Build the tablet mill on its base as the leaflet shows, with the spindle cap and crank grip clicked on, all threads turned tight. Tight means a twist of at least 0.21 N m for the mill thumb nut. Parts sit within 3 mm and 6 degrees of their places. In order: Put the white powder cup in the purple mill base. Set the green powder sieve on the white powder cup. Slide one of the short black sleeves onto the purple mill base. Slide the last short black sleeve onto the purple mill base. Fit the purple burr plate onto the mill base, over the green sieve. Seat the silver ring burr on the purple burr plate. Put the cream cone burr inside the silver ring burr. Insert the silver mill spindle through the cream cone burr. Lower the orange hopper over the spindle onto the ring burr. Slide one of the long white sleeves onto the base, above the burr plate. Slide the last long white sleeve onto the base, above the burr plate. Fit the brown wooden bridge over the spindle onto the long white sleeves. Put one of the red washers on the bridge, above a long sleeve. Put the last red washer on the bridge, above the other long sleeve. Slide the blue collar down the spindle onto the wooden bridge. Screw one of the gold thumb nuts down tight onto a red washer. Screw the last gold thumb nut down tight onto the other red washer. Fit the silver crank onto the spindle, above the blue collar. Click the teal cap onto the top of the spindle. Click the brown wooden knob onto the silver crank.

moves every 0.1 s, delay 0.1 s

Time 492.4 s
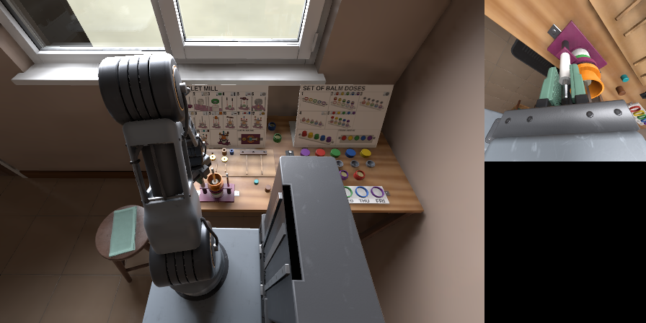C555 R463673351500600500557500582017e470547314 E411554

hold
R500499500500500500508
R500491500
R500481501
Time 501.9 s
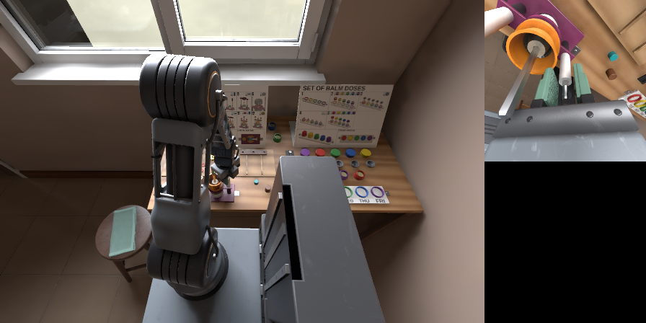C555 R489673352500600499564500577027e484547314 E411554

R500469501500499500500
R501460502
R504465509500496500500
R507481519500493500500
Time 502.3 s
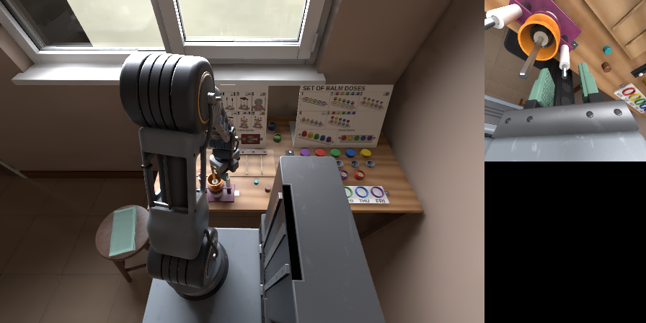C555 R489661352500600500563500578040e482542304 E411554

R511501531500489500500
R514517539500486500500
R516525543500484500500
R517527544500483500500
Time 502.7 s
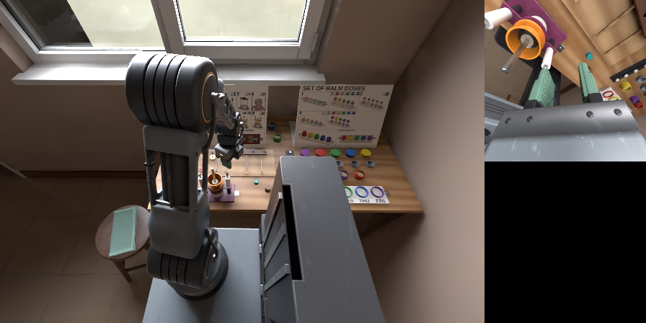C555 R493659364500600500551500586040e484545310 E411554

R517527544500483500500
R517528545501483500500
R517528545501483500500
R517528545501483500500
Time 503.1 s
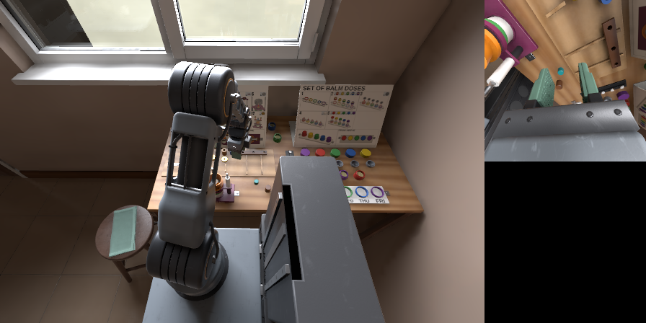C555 R499669380499600499531501595040e489558327 E411554

R516530542501484500500
R514533539501486500500
R511533529501489500500
R506529516501494500500
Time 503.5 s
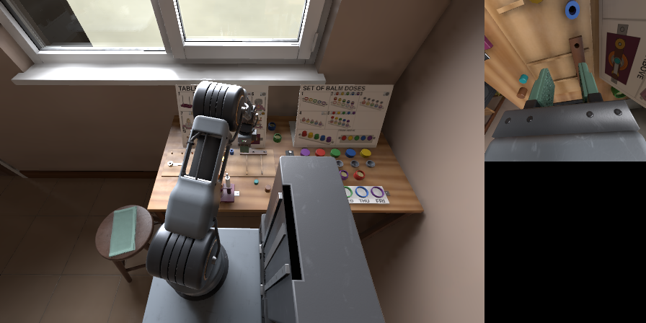C555 R505682399499600499507501600040e493577340 E411554

R502519506501498499500
R501509502
R500502501
hold
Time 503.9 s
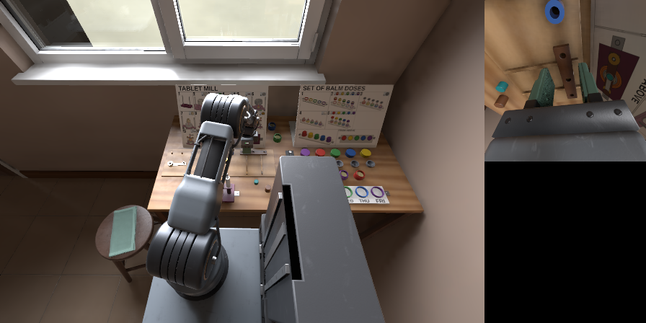C555 R507692405499600500499500600040e494585344 E411554

hold
hold
R500508500
R500516500
R500518500
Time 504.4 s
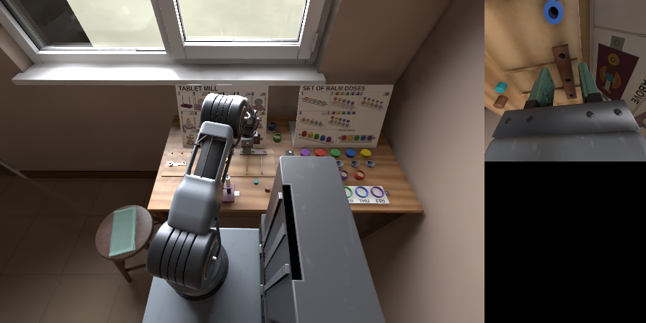C555 R507693406499600500499500600040e494586344 E411554

R500515499
R500509499
hold
hold
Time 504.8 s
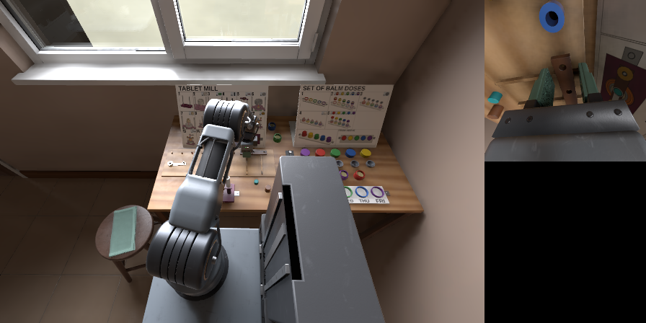C555 R507699405499600500499500600040e494591345 E411554

R500499500500500500477
hold
hold
R500500500
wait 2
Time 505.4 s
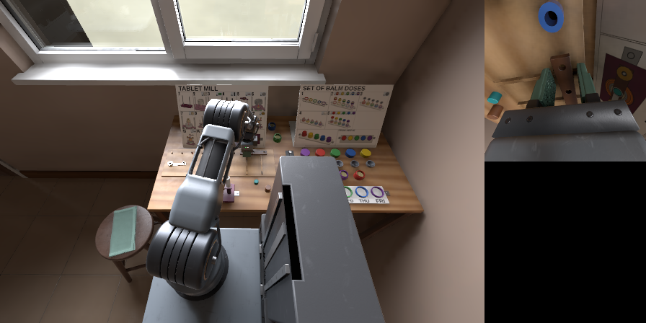C555 R507699405499600500499500600031e494591345 E411554

hold
hold
hold
R500500500500500500490
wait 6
R499488499
R498474497
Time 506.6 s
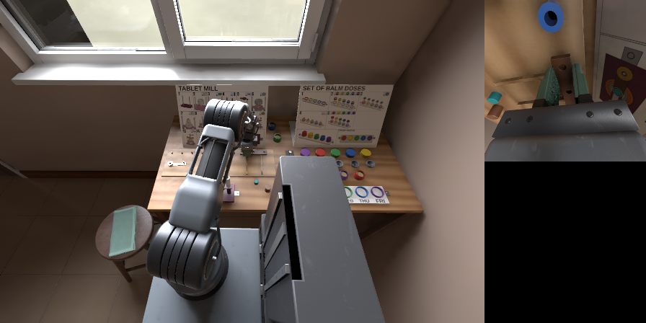C555 R507699405500600500499500600023e494591345 E411554

R492461490
R486457482
R480458474
R476463468
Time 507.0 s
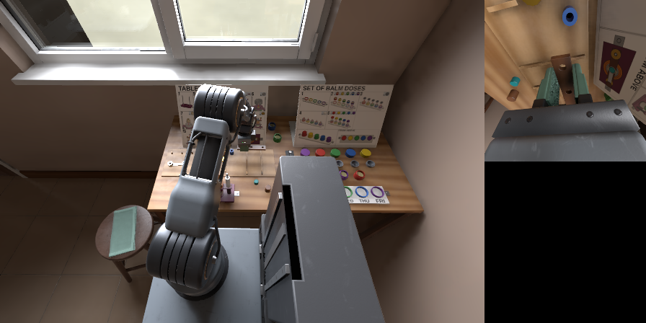C555 R503683400500600501499499600023e492577340 E411554

R473468464
R471470463
R470471462
R470472462
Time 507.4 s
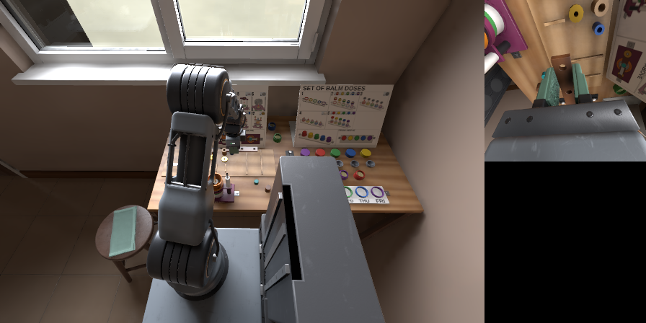C555 R494670387500600501499499600023e486559328 E411554

R471472462
R471472462
R471472462
R471474462
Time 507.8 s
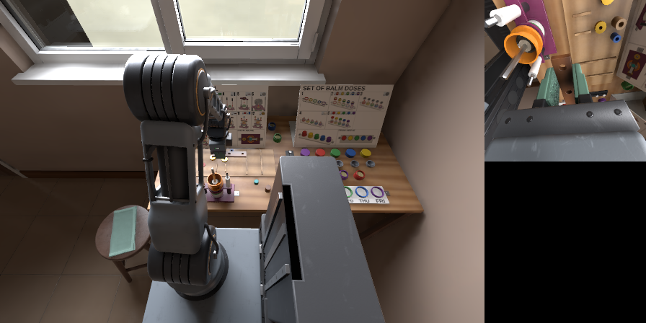C555 R481657368500600501499499600023e479546313 E411554

R471479463
R473486466
R481498476
R490508487
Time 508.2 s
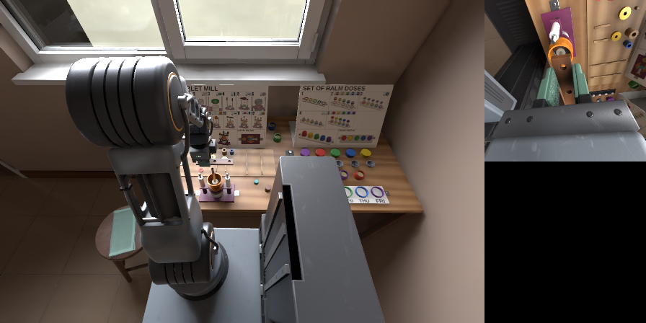C555 R470649353500600501499499600023e475538296 E411554

R496508495
hold
hold
hold
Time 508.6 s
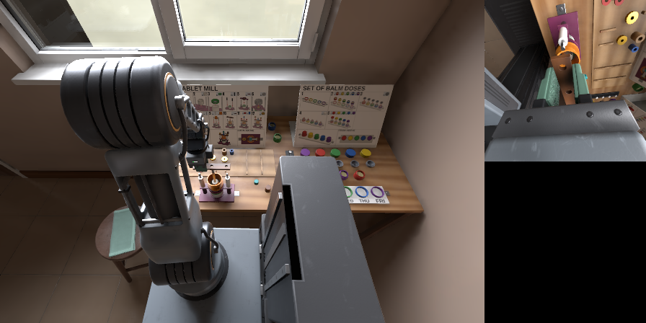C555 R468652351500600500499500600023e475538295 E411554

R500501501
R500503500
R500504500
R500505500
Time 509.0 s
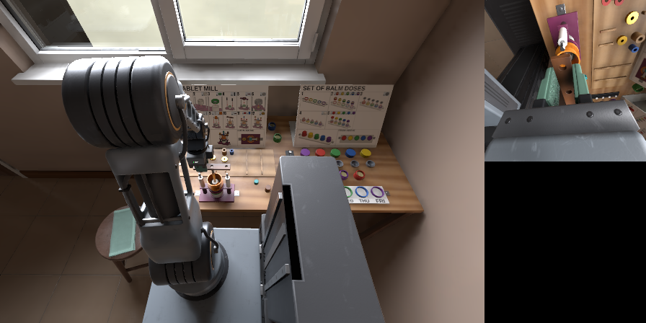C555 R468652351500600500499500600023e475538296 E411554

R500506500
R500506500
R500505500
R500505500
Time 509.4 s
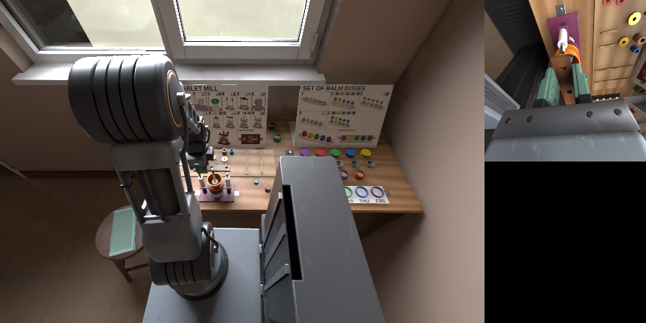C555 R468655351500600500499500600023e474539298 E411554

R500506500
R500506500500499500500
R500506500
R499505500
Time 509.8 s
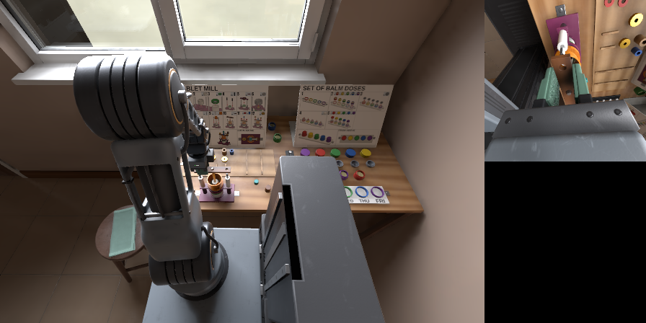C555 R468657351500600500498500600023e474540300 E411554

R499505500
R500505499
R500506499
R500506500
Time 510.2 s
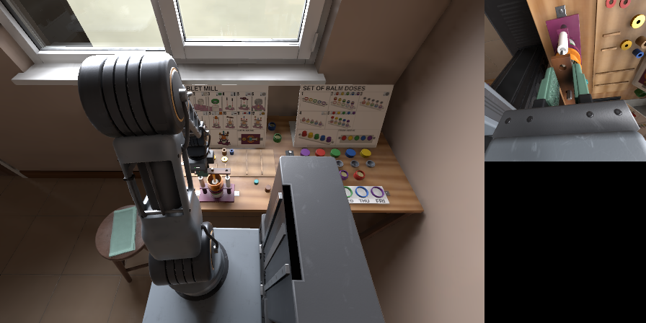C555 R468660351500600500498500600023e474540302 E411554

R500506500
R500505500
R500505500
R500506500
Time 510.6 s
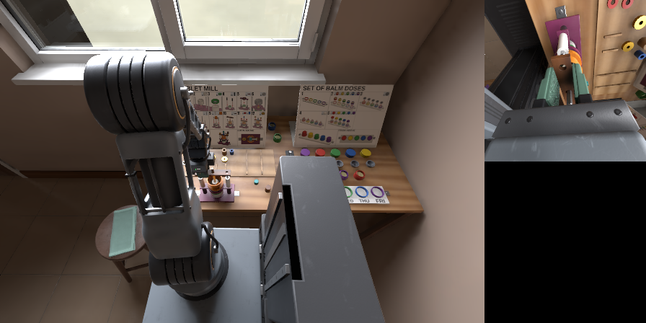C555 R468662351500600500498500600023e474541304 E411554

R500505500
R500503500
hold
hold
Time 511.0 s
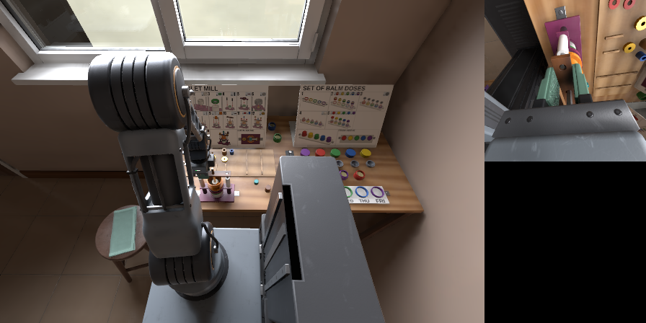C555 R468664351500600500498500600023e474542306 E411554

hold
R499507500
R499514500
R499515500
R500510500
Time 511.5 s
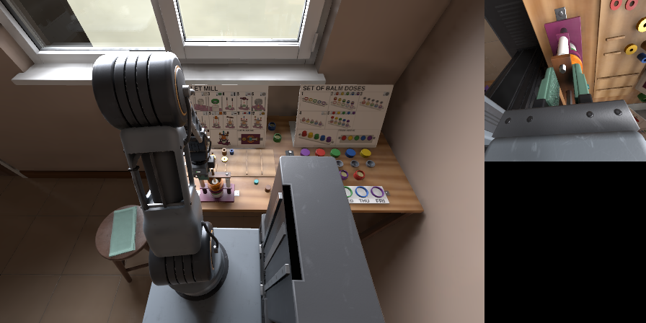C555 R468666351500600500498500600023e473544309 E411554

R499506500
hold
hold
R500500500
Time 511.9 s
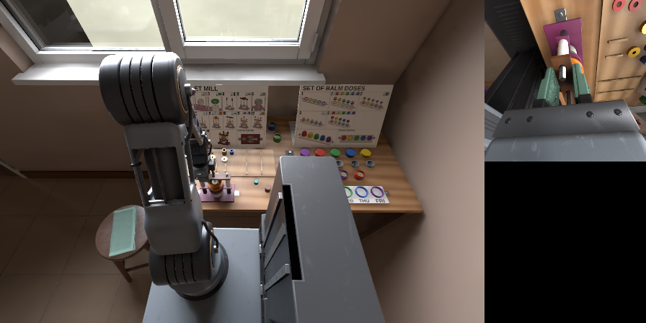C555 R468669351500600500498500600023e473545311 E411554

hold
hold
hold
R500500500500500500510
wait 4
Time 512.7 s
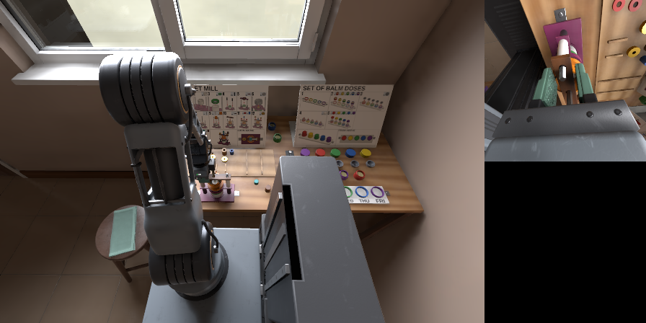C555 R468669351500600500498500600033e473545311 E411554

hold
R500495500500500500505
R499484500
R499472502500503500500
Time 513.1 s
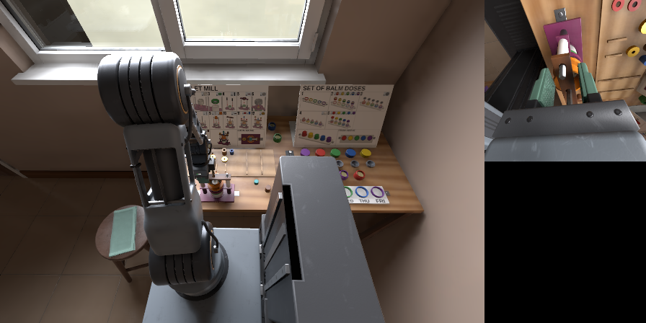C555 R468668351500600500498500600038e473544310 E411554

R498465505500508500500
R497468510500514500500
R495481516500522500500
R494497520500528501500
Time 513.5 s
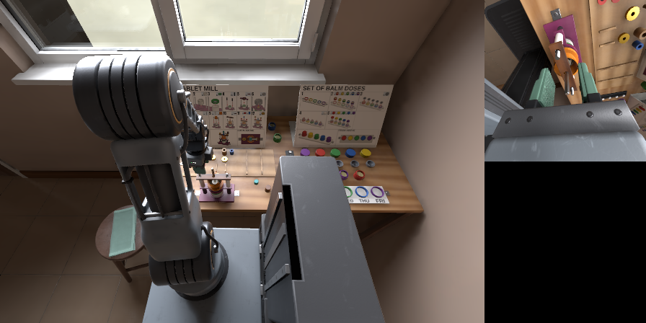C555 R467656353500600500509500600038e474540300 E411554

R494511523499531501500
R493519523499531500500
R493523523500531500500
R493525522501532500500
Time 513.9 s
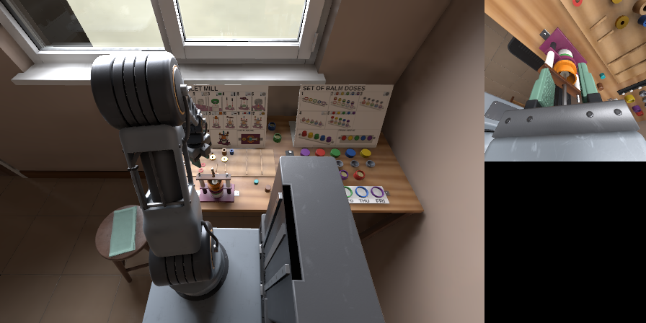C555 R464660363500600499555501583038e472544308 E411554

R494525522501532500500
R493526522500531500500
R493526523500531501500
R493527523500532501500
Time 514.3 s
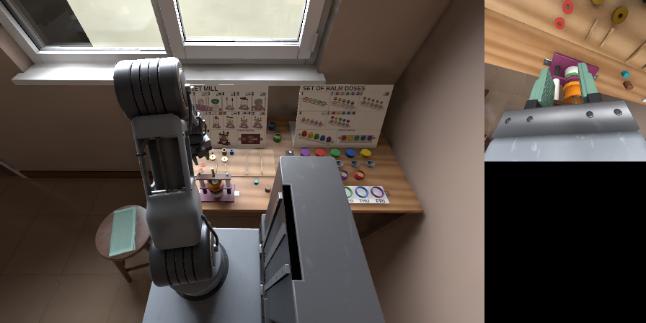C555 R461671373500600499587501549038e470552321 E411554

R493528522501532500500
R493530522501531500500
R494534522500531500500
R495535519500527500500
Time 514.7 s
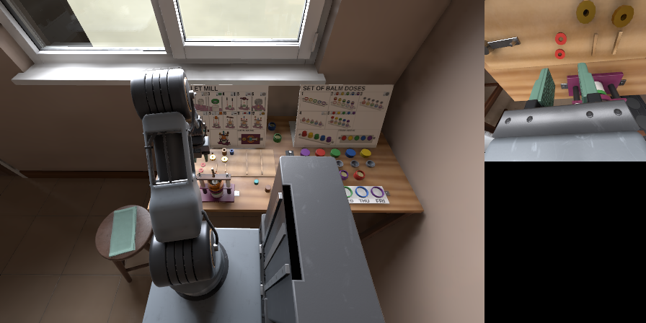C555 R457683382500600500600500505038e467563332 E411554

R496530513500518500500
R498521506501510500500
R499511502
hold
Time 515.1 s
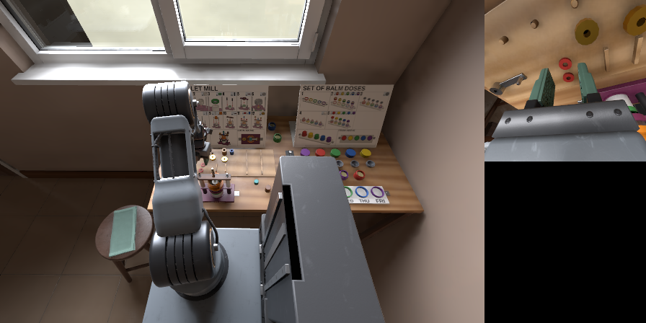C555 R456695387500600499598500480038e465575339 E411554

hold
hold
R500507500
R500514500
R500517500
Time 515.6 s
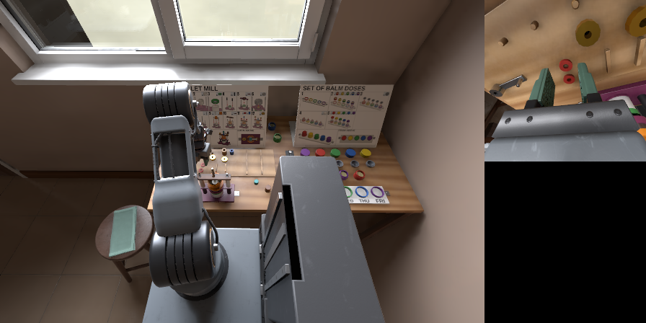C555 R456696387500600500598500481038e465576340 E411554

R500514501
R501508500
hold
R500500500
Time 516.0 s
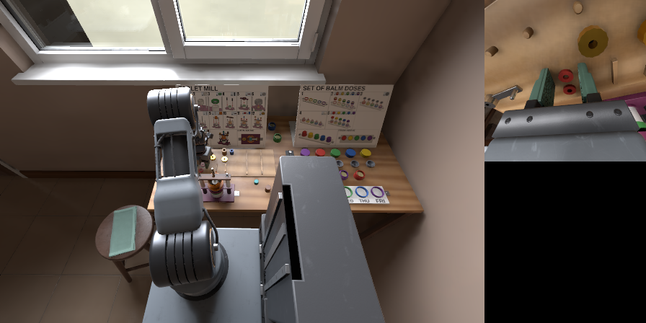C555 R456702387500600500598500481038e465580342 E411554

R500500500500500501476
hold
R500500500500500500500
hold
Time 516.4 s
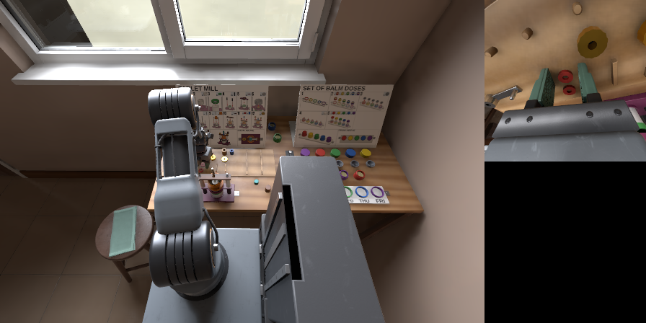C555 R456702387499600500598501481038e465580342 E411554

hold
hold
hold
hold
R500487499500501500490
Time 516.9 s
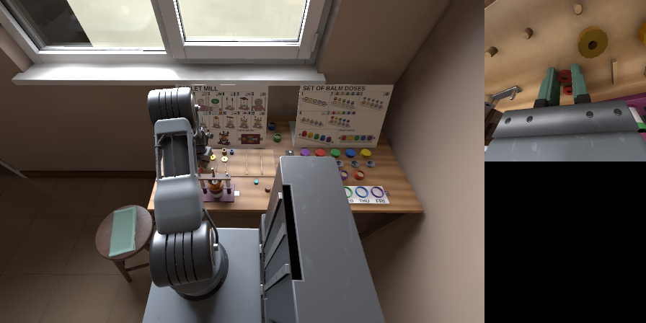C555 R456702387499600500598501481021e465580342 E411554

R501473496500504500500
R502460487500513500500
R504455479499522500500
R505455474499528500500
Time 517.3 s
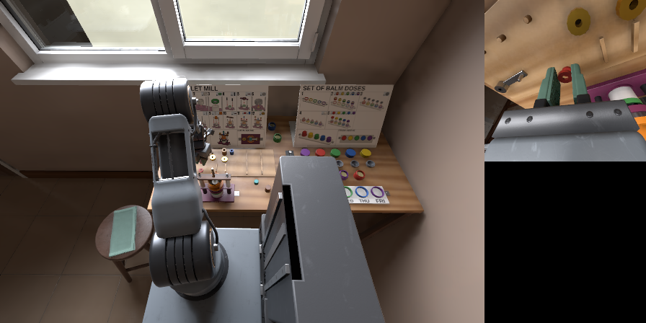C555 R457689383499600500595501468021e466572338 E411554

R506459471499531500500
R505462470500532500500
R505464470500532500500
R505464470499532500500
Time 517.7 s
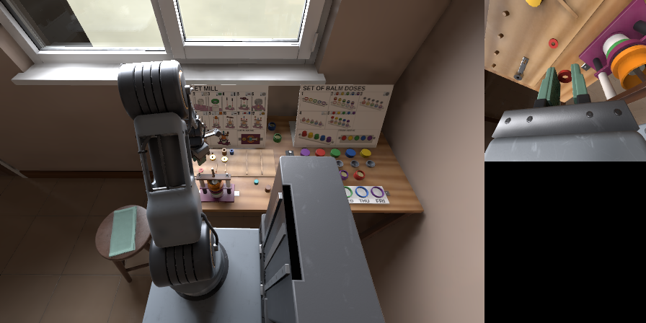C555 R459672372499600501572501430021e468555324 E411554

R506465470499532500500
R506467470499532500500
R505472470499532500500
R505483473499529500500
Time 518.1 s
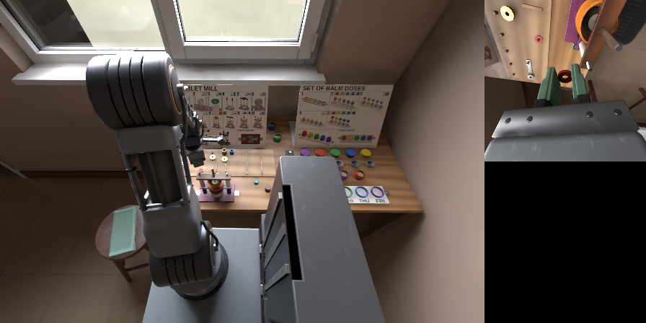C555 R462657359499600500532500405021e471543308 E411554

R504495478500524500500
R503508486500516500500
R501515493500508500500
R500513497
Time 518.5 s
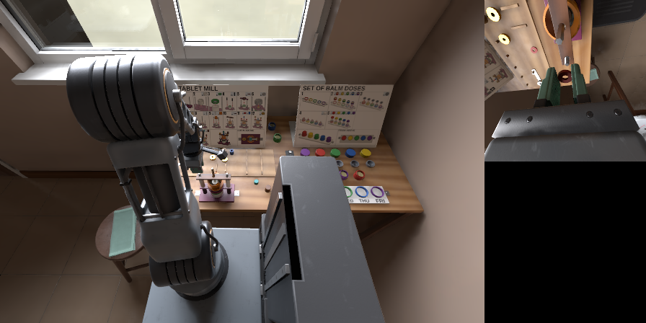C555 R464656352500600500504500400021e473540300 E411554

hold
R500500500500500500500
hold
hold
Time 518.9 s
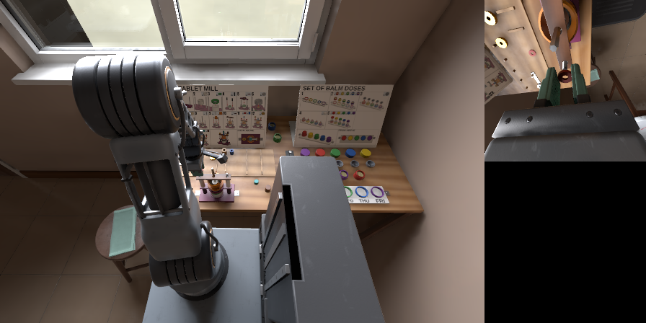C555 R464659351500600500501500400021e472541302 E411554

R500502500
R500505500
R500506500
R500505500
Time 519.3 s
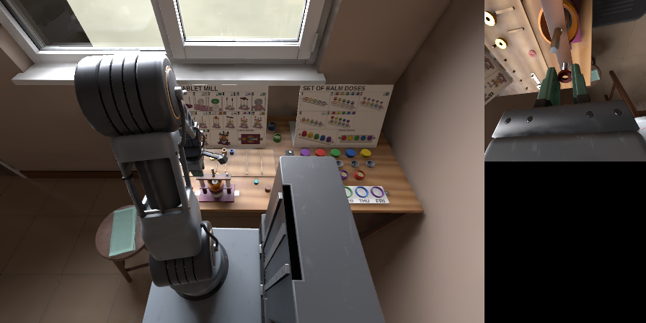C555 R464661351500600500501500400021e472541303 E411554

R500505500
R500505500
R500505500
R500505500
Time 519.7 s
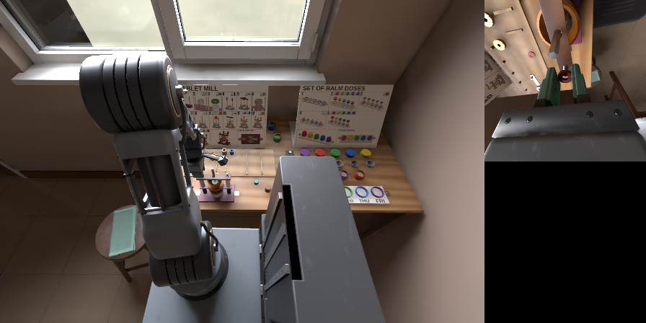C555 R464663351500600500501500400021e472542305 E411554

R500505500
R500505500
R500505500
R500505500
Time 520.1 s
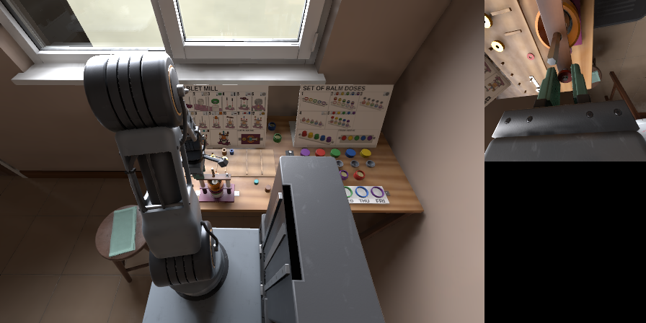C555 R464665351500600500501500400021e472543307 E411554

R499505500
R499505500
R500505500
R500505500
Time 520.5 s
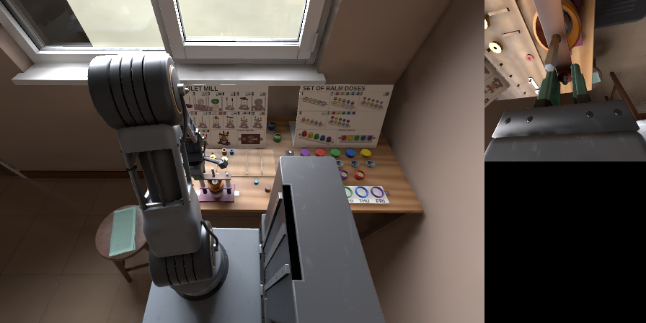C555 R464667351500600500501500400021e471544309 E411554

R500503500
hold
R500500500
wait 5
R500500500500500500510
hold
hold
hold
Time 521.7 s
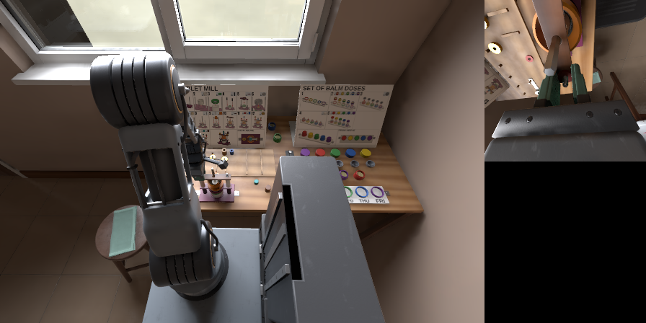C555 R464668351500600500501500400021e471544309 E411554

hold
hold
R500494500500500500507
R500483501500499500500
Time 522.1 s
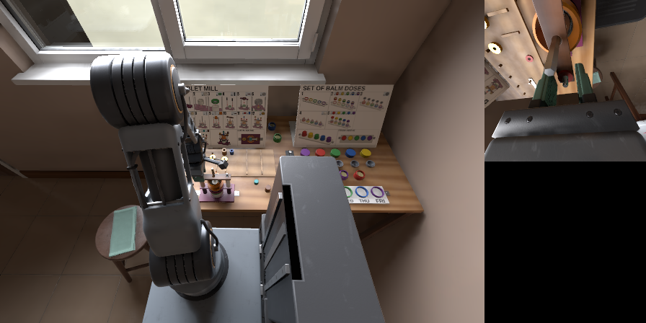C555 R464668351500600500501500400031e471544309 E411554

R498476507500495500500
R495477517500489500500
R492489529499482500500
R489503540499476500500
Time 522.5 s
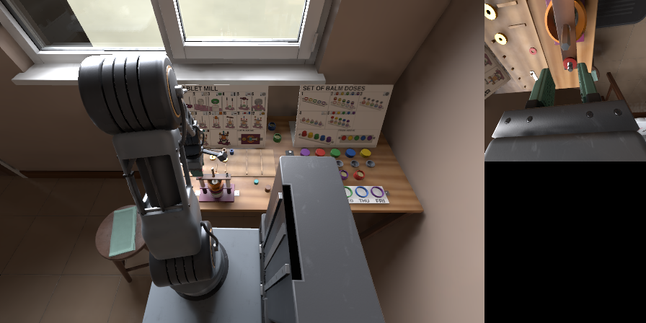C555 R462660354500600500509500400038e472542305 E411554

R488518543500473500500
R488529541500474500500
R490537533500478500500
R493544525500484500500
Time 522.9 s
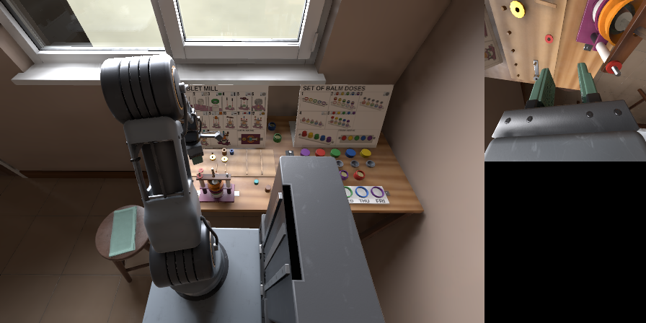C555 R457665371500600499544499410038e468550318 E411554

R495549516501490500500
R497550509501494500500
R499544504
R500533501
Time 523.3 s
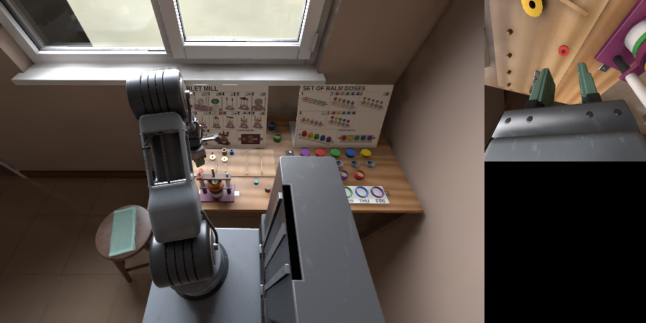C555 R455683378500600498559499419038e465565333 E411554

R501520499
R500509499
hold
R500500500
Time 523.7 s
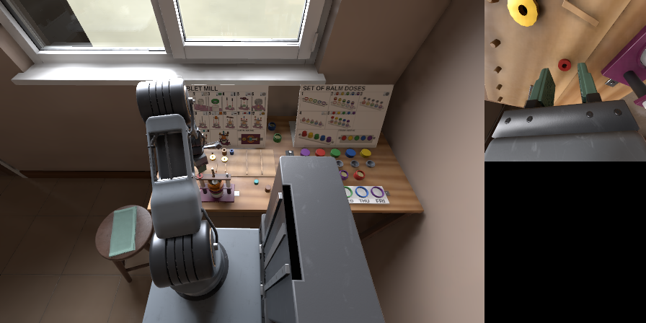C555 R455695379500600499560499420038e464572338 E411554

hold
R500503500500498500500
R500509500500494500500
R500514500500492500500
R500516500500494500500
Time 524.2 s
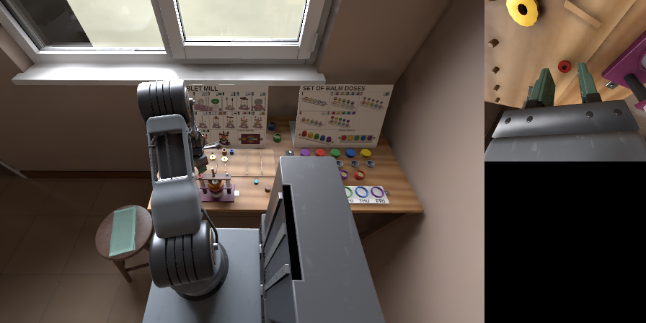C555 R455697379500600499563499422038e464573338 E411554

R500513500500496500500
R500507500
hold
hold
